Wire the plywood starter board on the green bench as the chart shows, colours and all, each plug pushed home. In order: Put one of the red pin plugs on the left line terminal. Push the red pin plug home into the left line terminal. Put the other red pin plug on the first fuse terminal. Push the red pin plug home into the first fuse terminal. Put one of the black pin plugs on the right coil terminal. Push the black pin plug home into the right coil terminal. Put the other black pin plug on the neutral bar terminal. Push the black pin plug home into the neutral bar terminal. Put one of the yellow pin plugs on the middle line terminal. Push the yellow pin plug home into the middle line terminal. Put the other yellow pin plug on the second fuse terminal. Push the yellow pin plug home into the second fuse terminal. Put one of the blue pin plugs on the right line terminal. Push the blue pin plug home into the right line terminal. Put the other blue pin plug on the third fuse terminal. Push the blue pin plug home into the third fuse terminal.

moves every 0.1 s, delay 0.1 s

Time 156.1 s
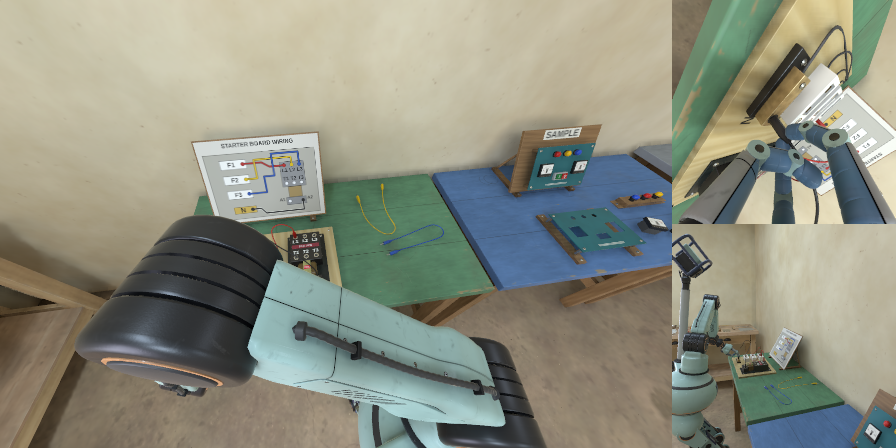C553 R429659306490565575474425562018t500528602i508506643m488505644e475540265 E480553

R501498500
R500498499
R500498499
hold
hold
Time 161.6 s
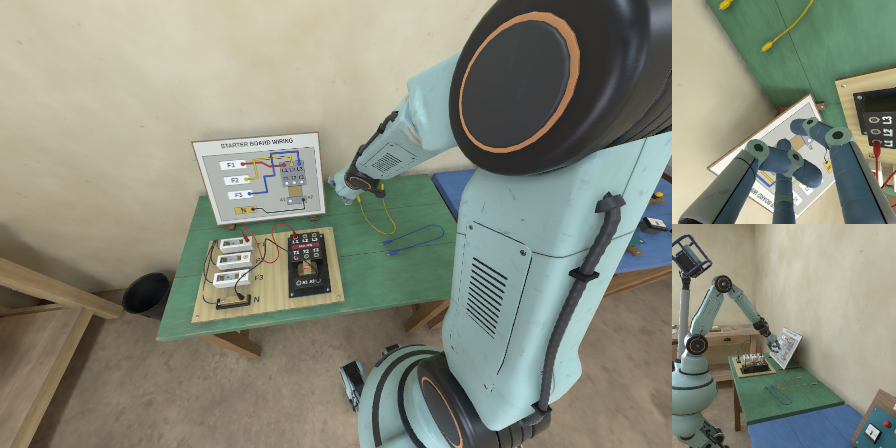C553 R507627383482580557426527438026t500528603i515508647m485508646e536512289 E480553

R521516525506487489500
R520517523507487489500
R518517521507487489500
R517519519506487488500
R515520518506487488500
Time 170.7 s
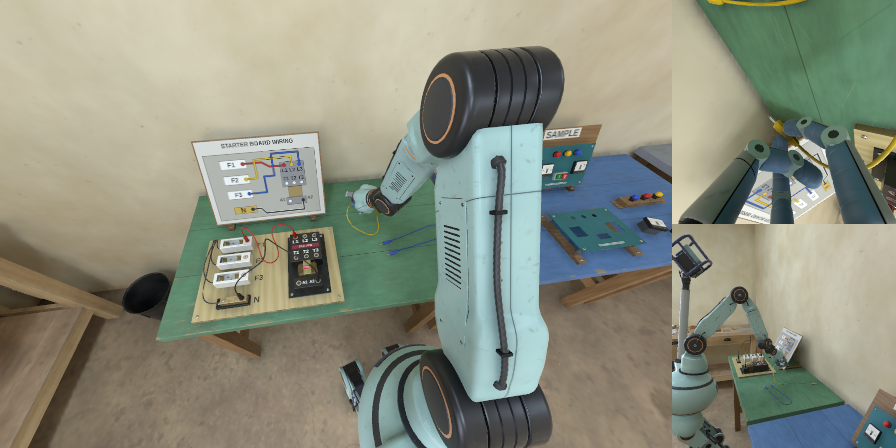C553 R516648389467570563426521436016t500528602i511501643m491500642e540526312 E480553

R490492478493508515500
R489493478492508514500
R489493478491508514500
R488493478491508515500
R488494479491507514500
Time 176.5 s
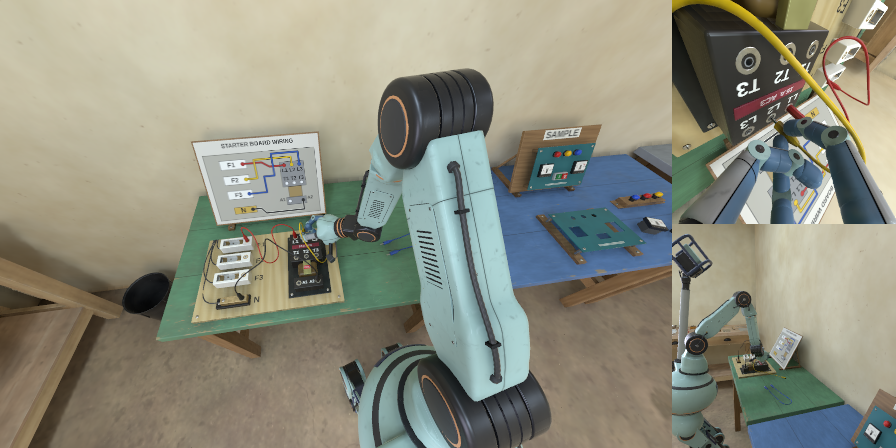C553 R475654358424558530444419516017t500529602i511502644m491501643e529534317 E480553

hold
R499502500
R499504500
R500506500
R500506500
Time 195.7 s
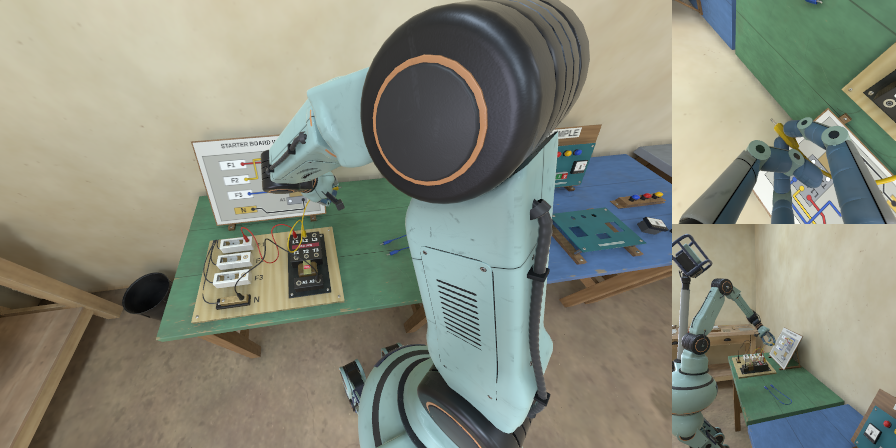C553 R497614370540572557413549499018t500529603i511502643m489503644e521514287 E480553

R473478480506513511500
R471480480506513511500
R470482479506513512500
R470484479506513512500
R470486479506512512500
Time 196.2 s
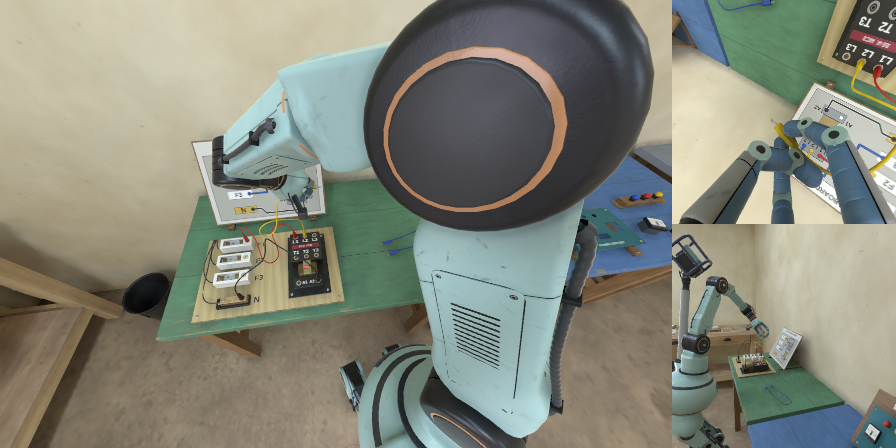C553 R481602359537574557407527525018t500529603i511502643m489503644e520512281 E480553

R469489479506512512500
R469492480506513512500
R469493480506513512500
R469495480506513512500
R470498481506512512500
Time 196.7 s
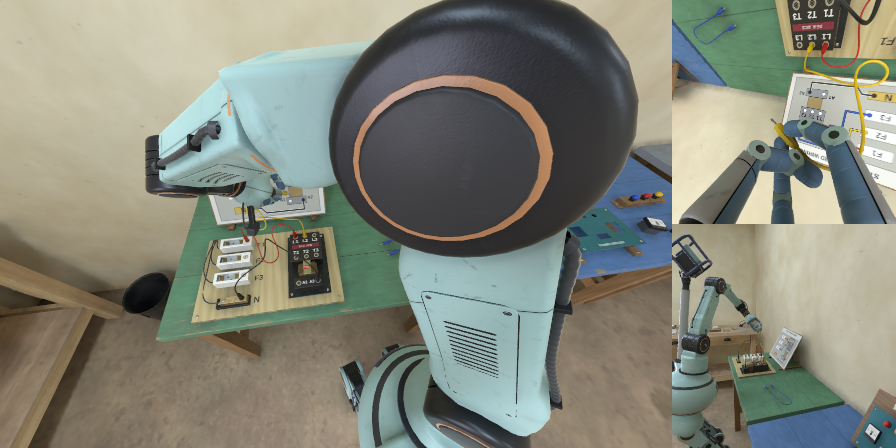C553 R464596348534575557413502549018t500529603i511502643m489503644e515513278 E480553

R470501481507512512500
R471503482507513512500
R471505483506513512500
R472507485506512512500
R473510486506512512500
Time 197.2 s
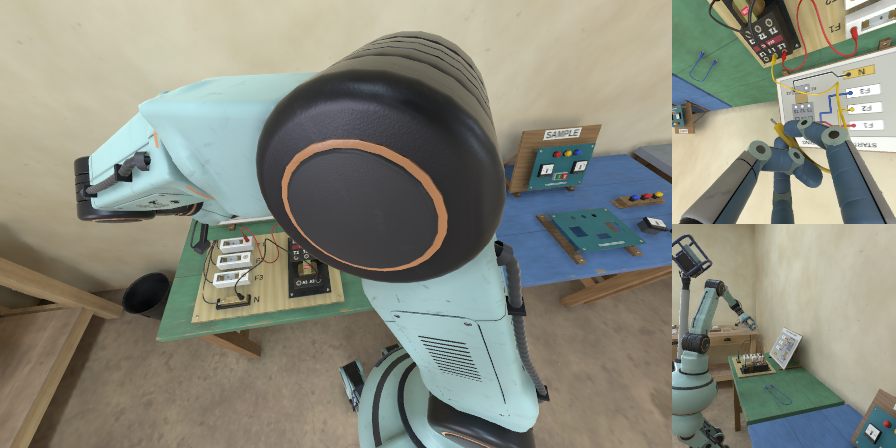C553 R448596338531575559430477567018t500529603i511502643m489503644e506517276 E480553

R475513487506512512500
R476515488507513512500
R478517491507513512500
R479519492506512512500
R481522494506512512500
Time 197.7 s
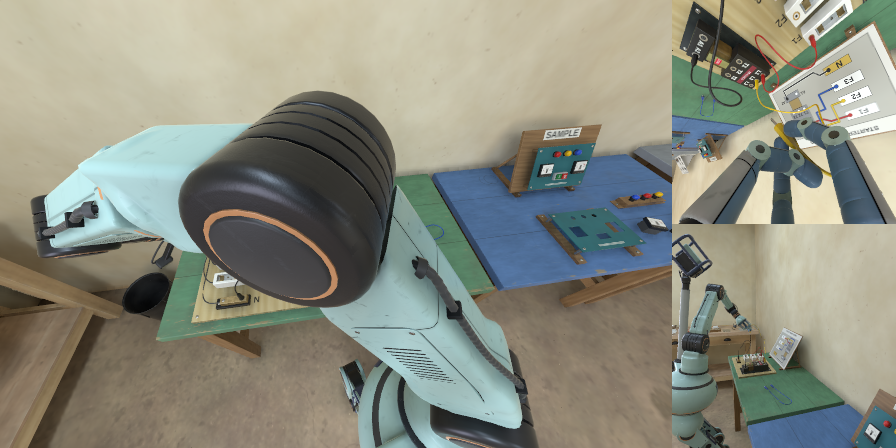C553 R433605330529574561458452577018t500529603i511502643m489503644e493525274 E480553

R483525496507512512500
R485527498507512512500
R487529500506512513500
R489532504506512512500
R492535506506512512500
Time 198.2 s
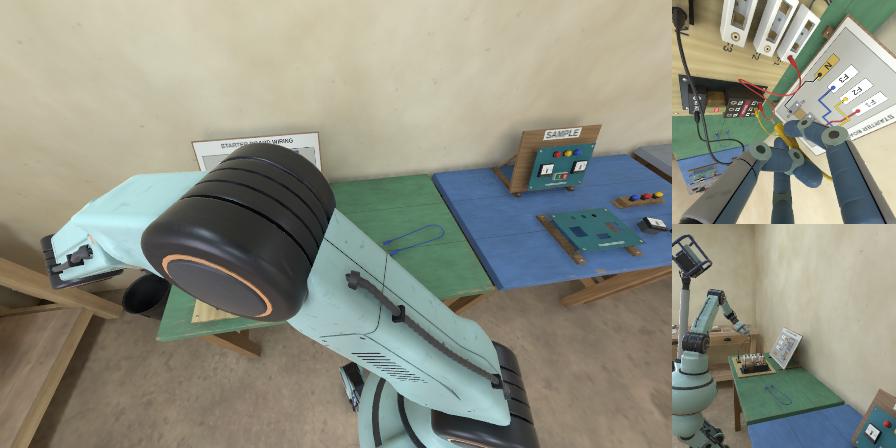C553 R425617329527573563486438577018t500529603i511502643m489503644e485532275 E480553

R495538508507513512500
R497539511507512512500
R500540513505510511500
R502536514504507508500
R503530512502504504500
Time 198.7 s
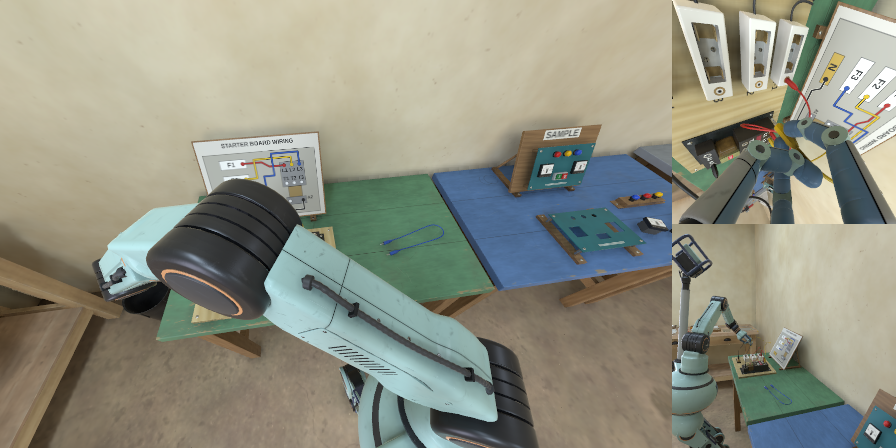C553 R423638334526571566518430569018t500529603i511502643m489503644e476544278 E480553

R503523509
R502512505
R501504502
hold
hold
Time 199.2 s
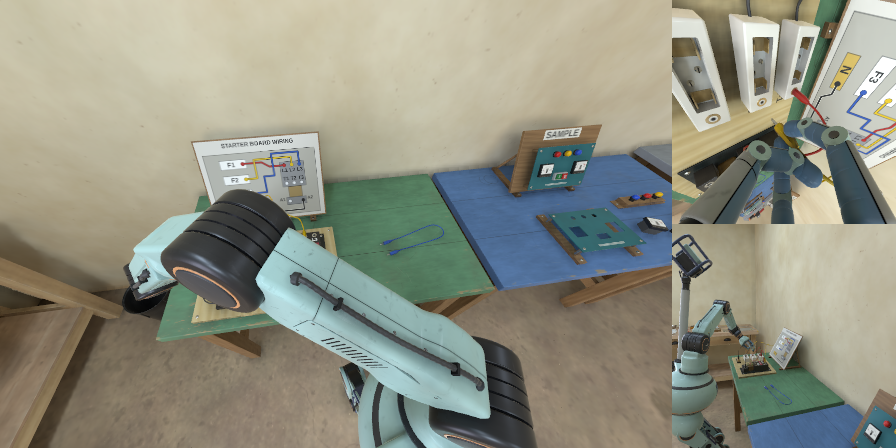C553 R424648338526570566522429567018t500529603i511502643m489503644e474550281 E480553

R496509499501500501500
R493519499502500502500
R497519501
R502514503501500501500
R503507502
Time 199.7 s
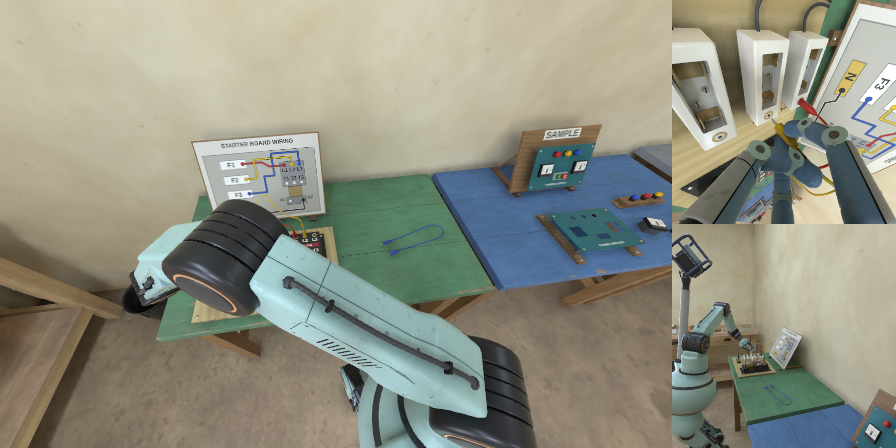C553 R423655339525570567524428565018t500529603i511502643m489503644e471555282 E480553

hold
hold
hold
hold
hold
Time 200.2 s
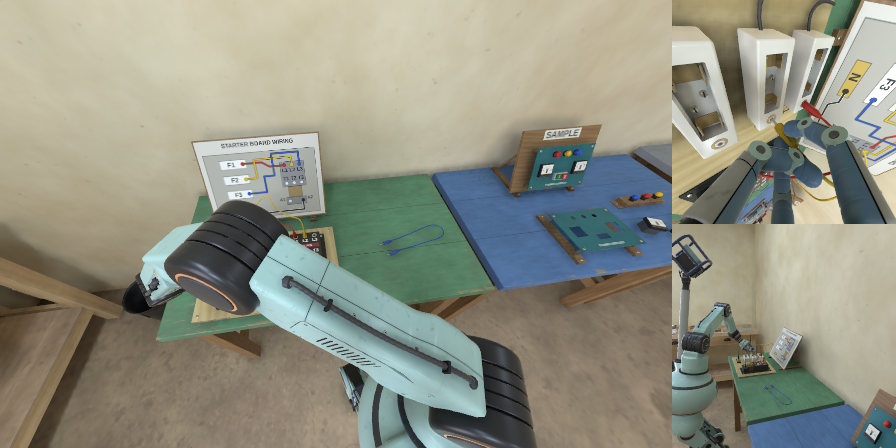C553 R423656339524570568524428565018t500529603i511502643m489503644e471555282 E480553

R502501502
R504502503499500499500
R504502503
R503502502
hold
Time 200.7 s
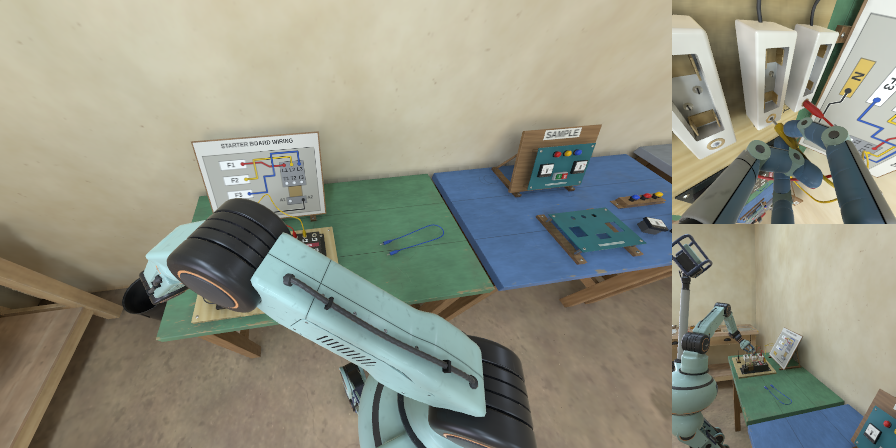C553 R424657340525570567524429566018t500529603i511502643m489503644e471555283 E480553

R500501500
R499502500
R498502499
hold
R500501500
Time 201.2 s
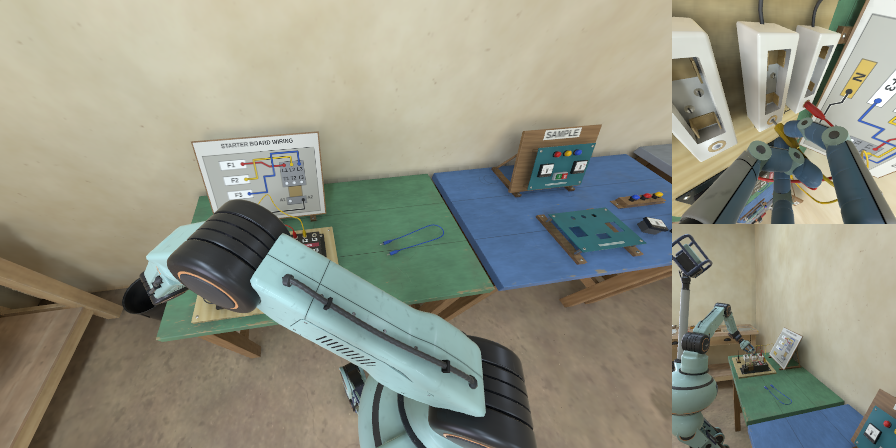C553 R424657340525570567524428566018t500529603i511503643m488503644e471555283 E480553

R501501501
hold
hold
hold
hold
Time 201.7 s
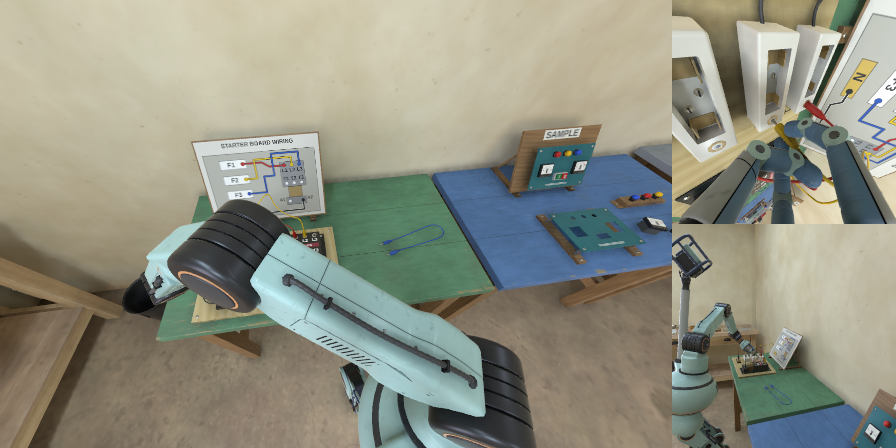C553 R424658340525570567524428566019t500529603i511503643m488503644e471555283 E480553

hold
R499503500502500498500
R499505499503500496500
R499506499
R499506500
R500506500
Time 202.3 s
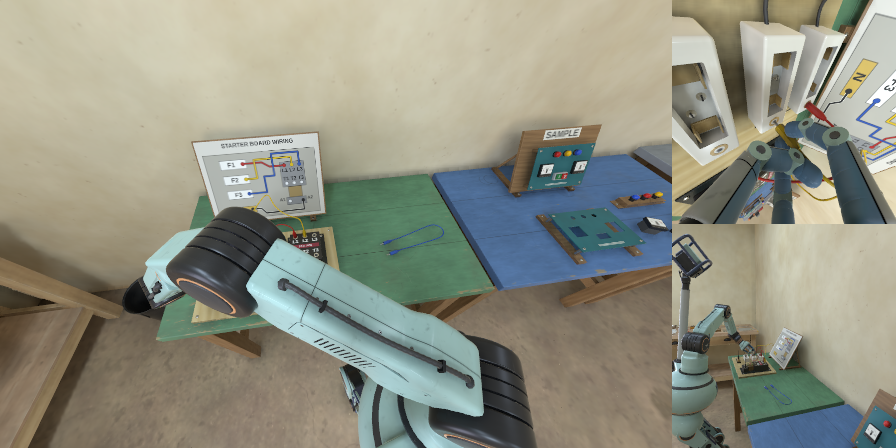C553 R424659340527567569521426564019t500529603i510504643m488504644e469559282 E480553

hold
hold
hold
Ri507504499m492504499
Rm493504499
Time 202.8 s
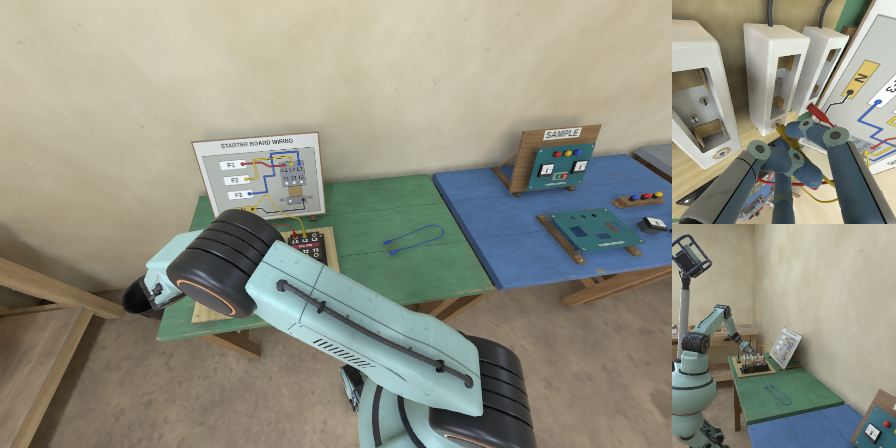C553 R424659340527567569521426564019t500529603i510505643m488505644e469559282 E480553

Ri507504499m493504499
Ri507504500m495503500
R500500500t500499498i501501503m500501503
Ri498499503m504499503
Rt500499498i495498502
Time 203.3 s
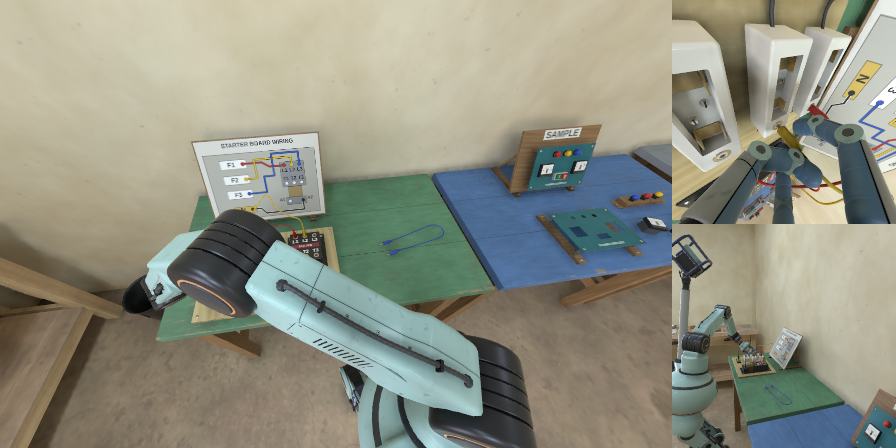C553 R424660340527567569521426564032t500529603i519510642m481510643e469559282 E480553

Ri497499502m503499501
Rm501500501
hold
Rt500500501
Rm501500500
R500499500t500501502
R500495500
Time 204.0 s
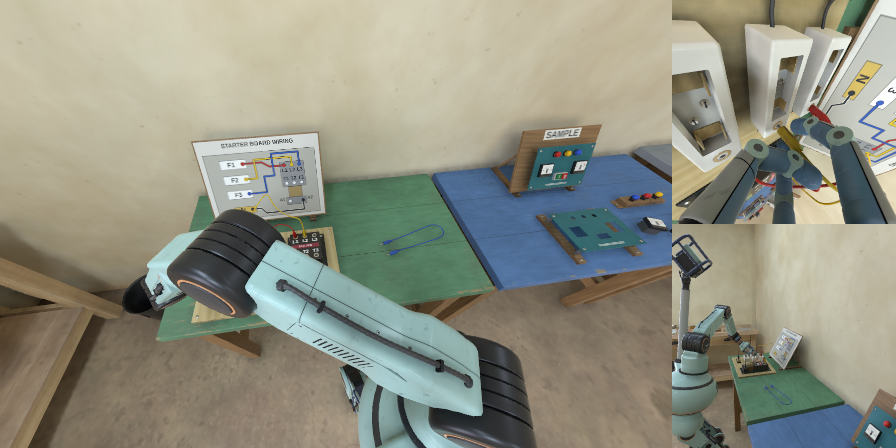C553 R424660340527567569521426564026t500528601i515508646m485509646e469559282 E480553

R500491499
R500489499
R500490499
hold
hold
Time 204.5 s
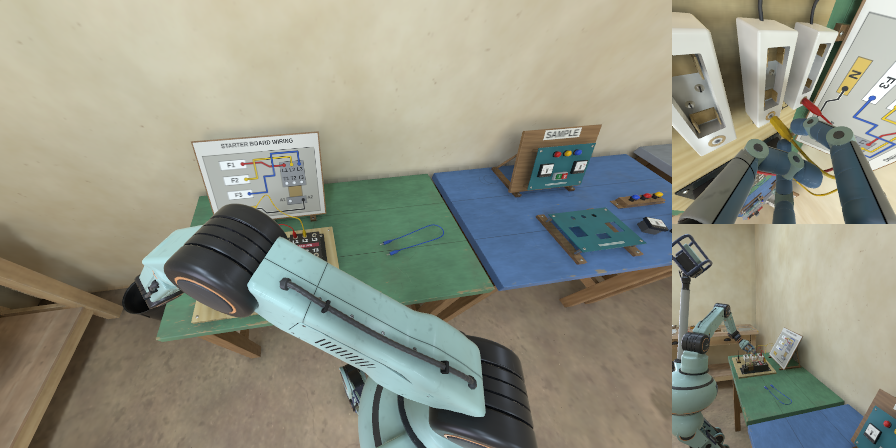C553 R424656339527567569521426564026t500529603i515508646m485509646e470556282 E480553

hold
hold
Ri486492493m514491493
Ri484491491m515491491
Ri484492491m515491491
R500501500i484493490m516493490
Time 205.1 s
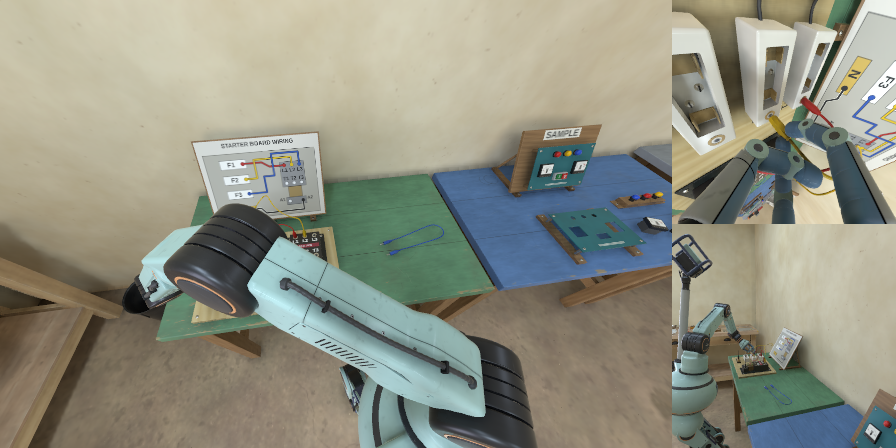C553 R424655339527567569521426564017t500529603i510503643m490503643e470556282 E480553

Ri484495490m516494490
hold
hold
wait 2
R500503500
R500506501
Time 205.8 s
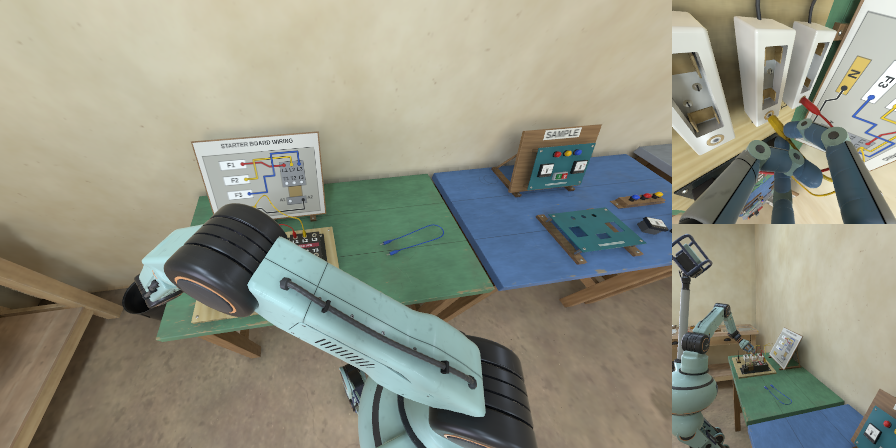C553 R424655339527567569521426564016t500529603i509503643m490503643e470556282 E480553

R499508500
R499510500
R500511500
R500512500t500499498
Rt500499499
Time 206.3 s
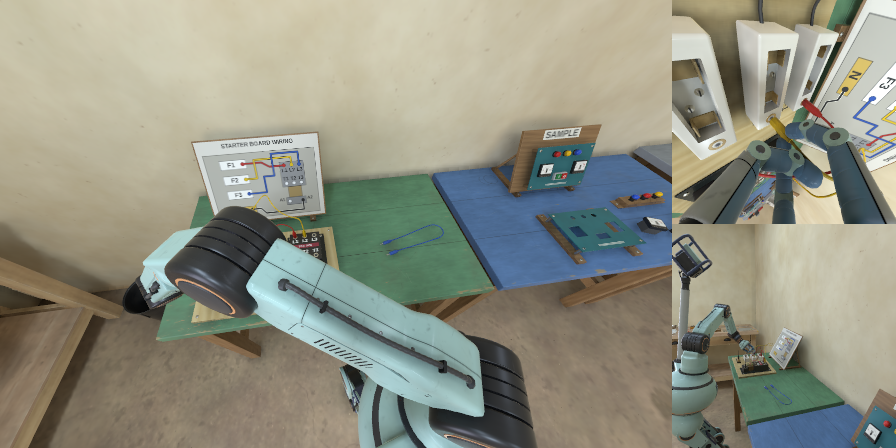C553 R423657340527567569521426563018t500529603i509505643m490506643e469557282 E480553

R500507500
Rt500500501
hold
hold
hold
R501505500
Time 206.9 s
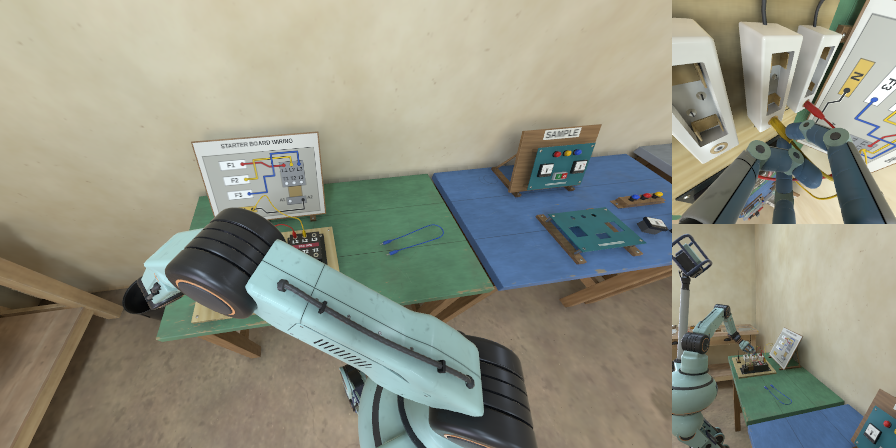C553 R423658340527567569521426563018t500528602i509506643m490506643e469558282 E480553

R501503500
R500501500
R500500500
R500499500
R500498499
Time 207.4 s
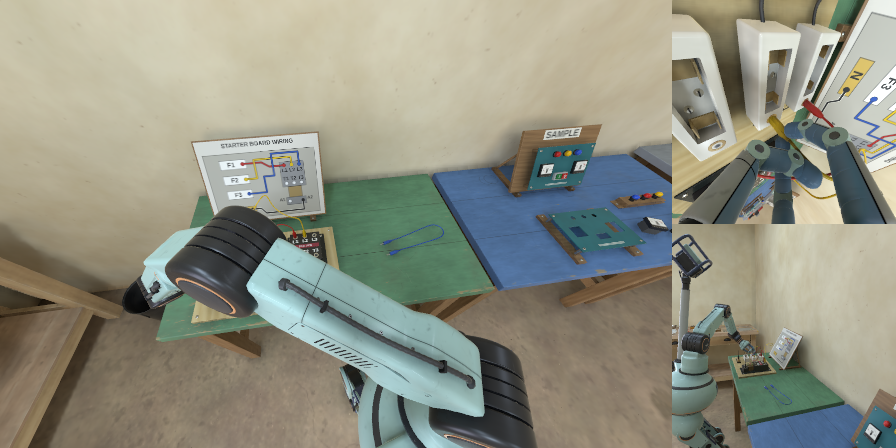C553 R424657340527567569521426564016t500528602i509503643m490503643e470557282 E480553

R499498499
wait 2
Rt500500498
Ri502502498m499502498
Ri507504499m493504499
Ri507504499m493504499
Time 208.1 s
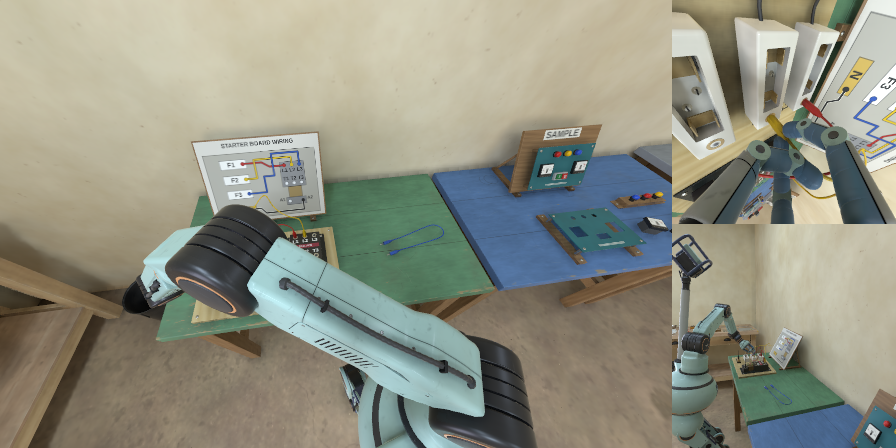C553 R424657340527567569521426564016t500528601i510502642m490502643e470557282 E480553

Ri507504499m492504499
Rt500500501i505504503m495504502
Ri500503504m500503504
Rt500500502i496501503m504501503
Ri497500503m504500503
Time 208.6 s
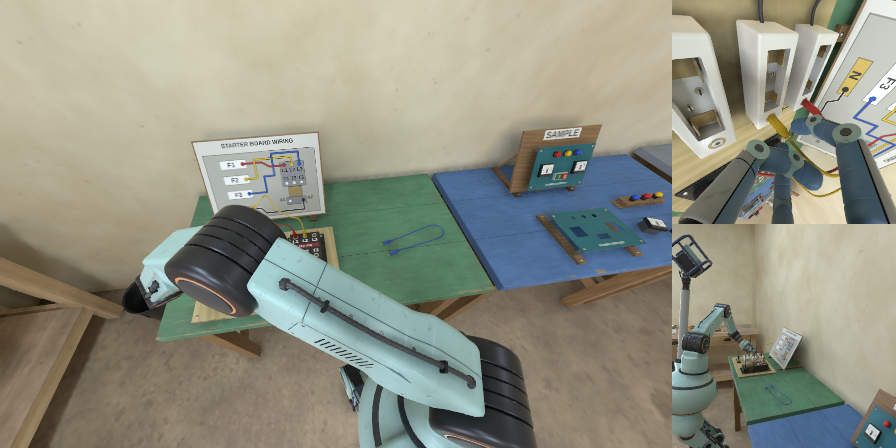C553 R424656339527567569521426564030t500528601i518508643m481508643e470557282 E480553

Rm502500502
hold
Ri500500501
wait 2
R496492489
R492483478
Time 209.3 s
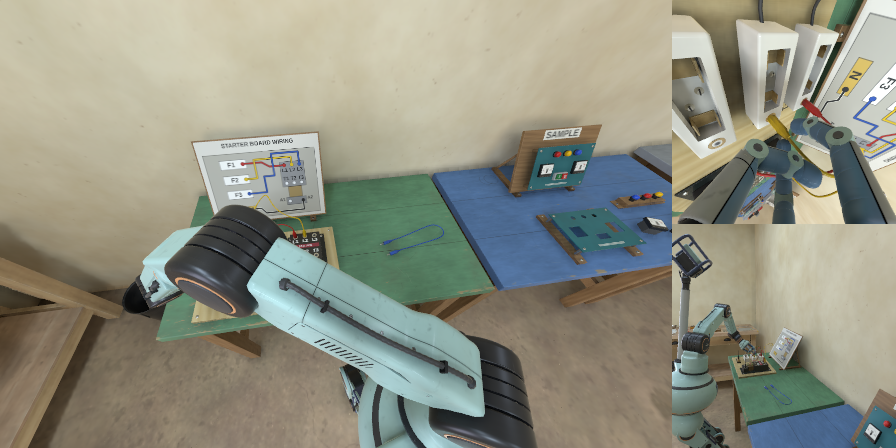C553 R424656339527567569521426564026t500528602i515508647m484509647e470557282 E480553

R491473472
R493466470
R503461473
R513460478499501500500
R522466486496503504500
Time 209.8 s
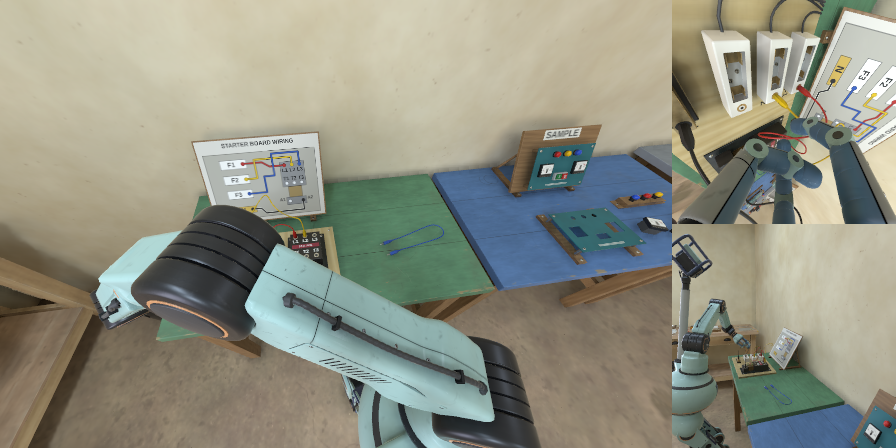C553 R421641325527567569521426564026t500528602i515508647m485509647e473546273 E480553

R529472494492505508500
R535477500489506510500
R539481504488507511500
R543485508488507512500
R546488510488507512500
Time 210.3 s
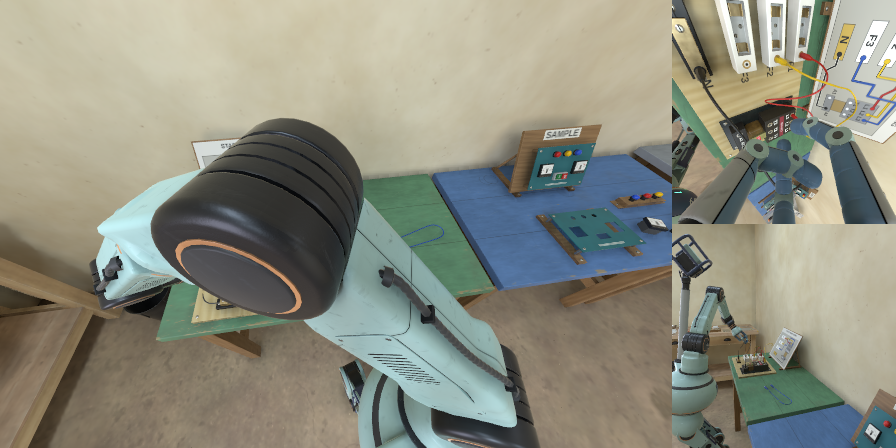C553 R439626322520582554539443572026t500528602i515508647m485509647e499521275 E480553

R550490512488507511500
R550493514488506511500
R550496516489506511500
R551497517489506510500
R549499517490505509500
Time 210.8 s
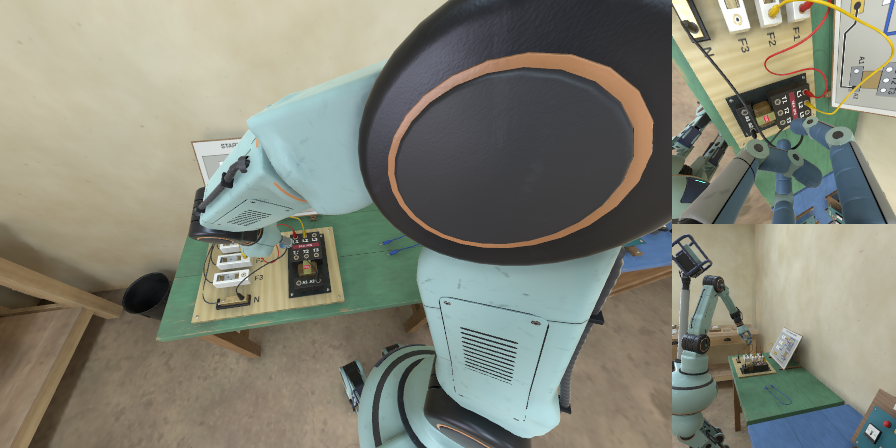C553 R466622329505594534557469576026t500528602i515508647m485508647e525509275 E480553

R547501517491505508500
R543503516492505507500
R539504515493505507500
R537504514493504507500
R535504514494503506500
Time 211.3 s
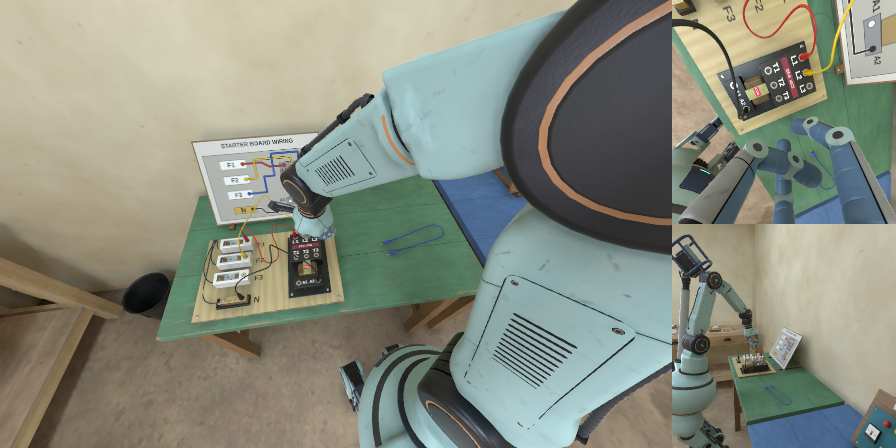C553 R488623336494598519567490574026t500528602i515508647m485508647e536506274 E480553

R534506514494503506500
R535508514493504506500
R537508515493504506500
R539509516493504507500
R544512518492504508500
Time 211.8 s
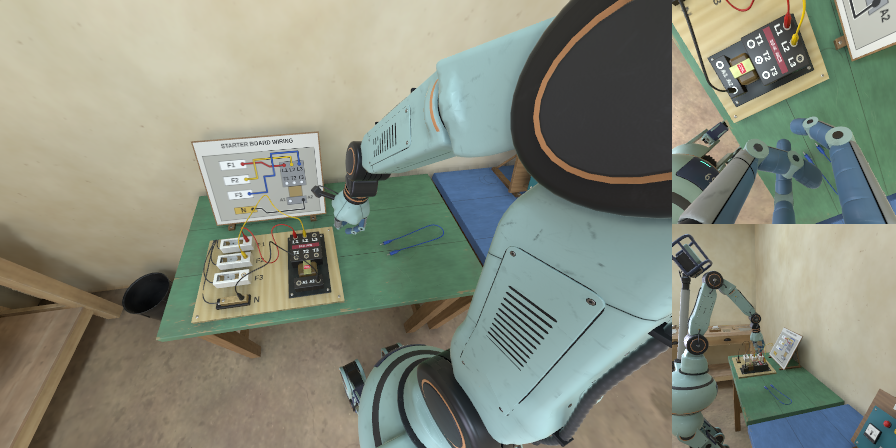C553 R507627344482598507572508569026t500528602i515508647m485508647e540507278 E480553

R546515520491505509500
R546517520491505509500
R546519520490505510500
R545522519490506510500
R544525519489506510500
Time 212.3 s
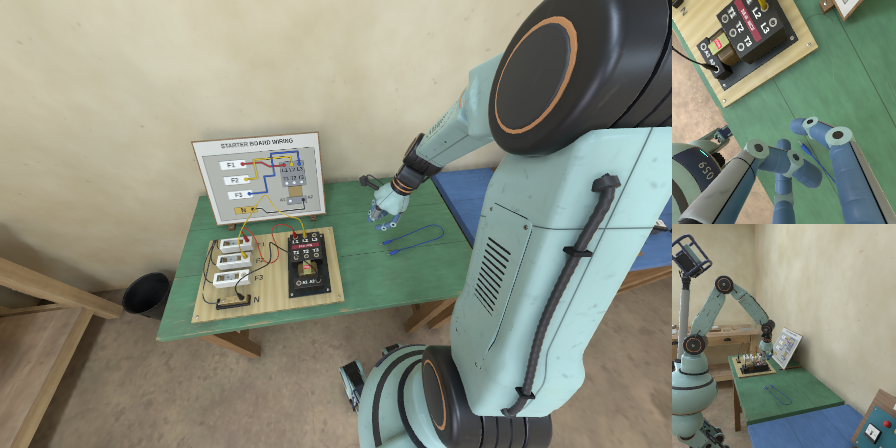C553 R531634354464593493574533558026t500528602i515508647m485508647e547515297 E480553

R540527518489506511500
R537529517489507511500
R532532514489507511500
R527534511489506512500
R520535509489506511500
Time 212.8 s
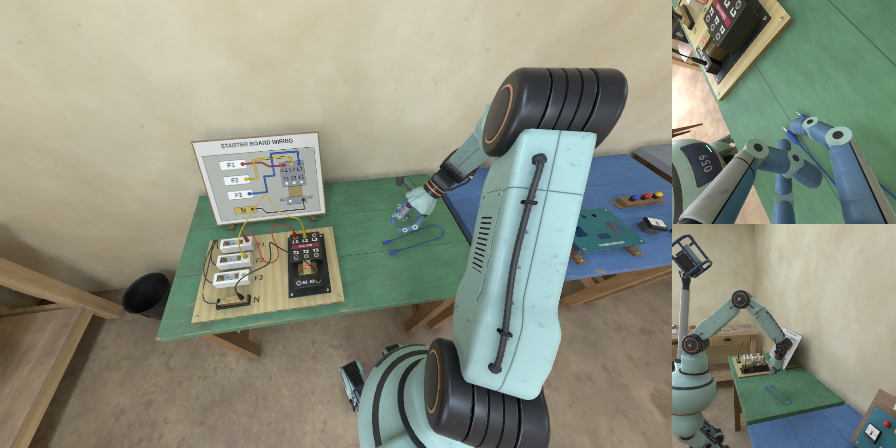C553 R551649363444580480570559539026t500528602i515508647m485508647e565535320 E480553

R513534507490506510500
R506528503494504506500
R502523501498502503500
R501513500
hold
